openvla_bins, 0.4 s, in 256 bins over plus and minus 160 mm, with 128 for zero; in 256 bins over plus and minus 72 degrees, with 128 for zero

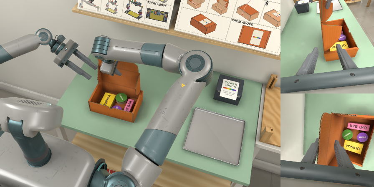R -87 -113 1301, 17 18 97, -30 95 -13, 44. L -227 -101 1392, 77 58 26, -34 73 -60, 56. Base. Camera 1157, 1 -63 -78

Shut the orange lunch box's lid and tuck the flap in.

129 128 128 128 128 128 88 119 159 111 147 89 161 112 128 128 128
